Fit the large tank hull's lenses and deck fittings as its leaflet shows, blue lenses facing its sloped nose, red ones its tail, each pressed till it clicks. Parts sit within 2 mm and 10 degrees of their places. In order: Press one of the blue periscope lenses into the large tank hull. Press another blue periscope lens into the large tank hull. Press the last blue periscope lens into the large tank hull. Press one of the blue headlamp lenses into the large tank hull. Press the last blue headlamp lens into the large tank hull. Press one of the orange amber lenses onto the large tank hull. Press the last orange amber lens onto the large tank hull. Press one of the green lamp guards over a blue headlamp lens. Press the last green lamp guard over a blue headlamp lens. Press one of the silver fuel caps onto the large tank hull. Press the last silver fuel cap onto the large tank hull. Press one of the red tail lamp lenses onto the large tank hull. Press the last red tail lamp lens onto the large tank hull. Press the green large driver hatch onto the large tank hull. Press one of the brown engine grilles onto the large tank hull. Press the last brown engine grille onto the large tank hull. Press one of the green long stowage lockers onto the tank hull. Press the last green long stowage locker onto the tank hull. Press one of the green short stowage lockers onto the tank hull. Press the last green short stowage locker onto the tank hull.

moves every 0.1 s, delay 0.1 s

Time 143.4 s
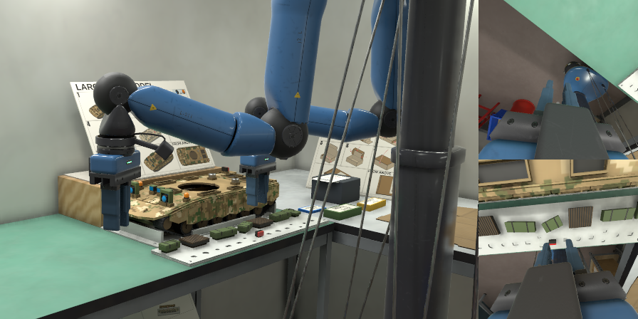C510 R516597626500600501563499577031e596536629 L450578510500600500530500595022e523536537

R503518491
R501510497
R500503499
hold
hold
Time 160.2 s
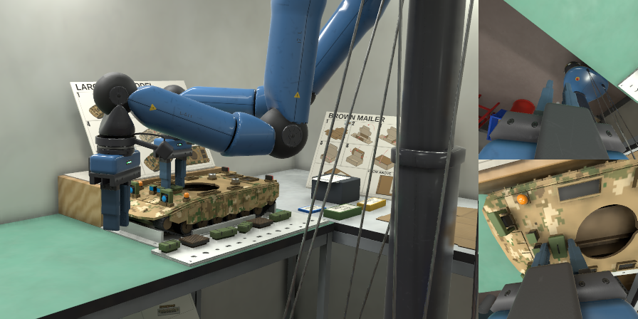C510 R459585644500600500567500574038e539522634 L450578510500600500530500595022e523536537

R512486472500500500527
R517494459
R521502451
R522508449
R521513450
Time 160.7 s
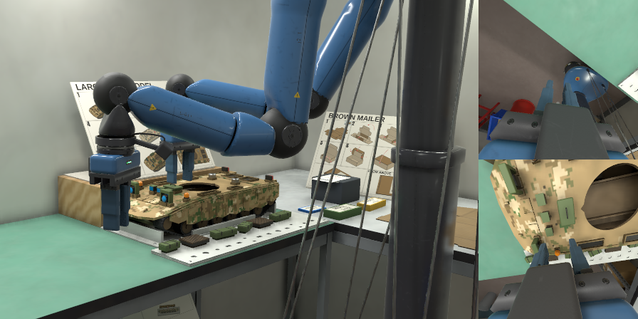C510 R467581627500600500567500574050e547527628 L450578510500600500530500595022e523536537

R519521454
R517529460
R513534471
R508534483
R504528492
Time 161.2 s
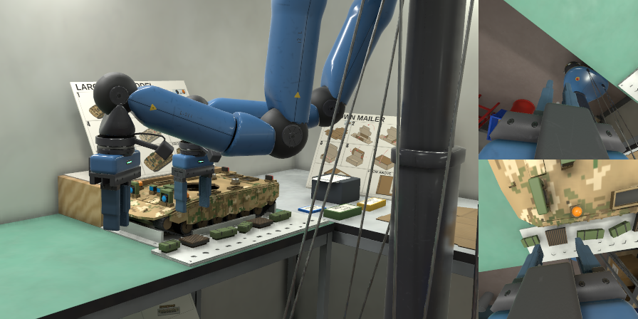C510 R477594604500600500567500574065e554530621 L450578510500600500530500595022e523536537

R501518497
R500508499
R500502500
hold
hold
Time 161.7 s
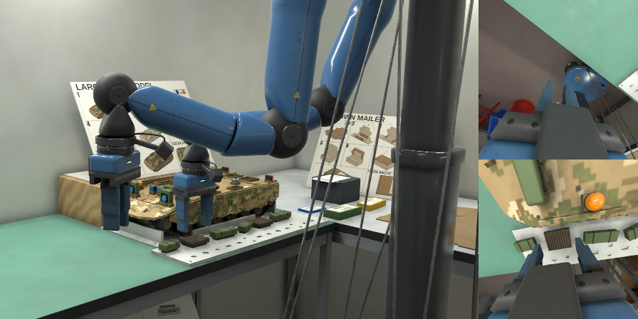C510 R477603602500600500567500574065e554530620 L450578510500600500530500595022e523536537

R500509500
R500517500
R500516500
R500512500
R500508500
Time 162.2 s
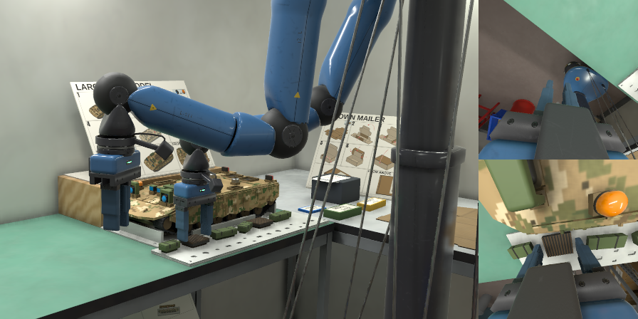C510 R478610602500600500567500574065e552529620 L450578510500600500530500595022e523536537

R500504500500499500460
R500501500500499500460
R500500500500500500460
hold
R500500500500500500460
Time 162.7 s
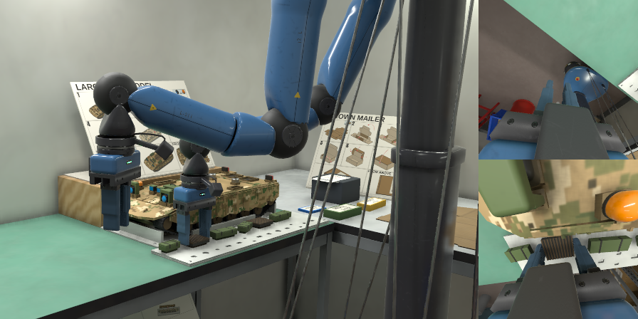C510 R477611602500600500566500575055e552529620 L450578510500600500530500595022e523536537

R500499500500500500490
R500497500500500501490
R501488500500500501490
R501476502
R502462509
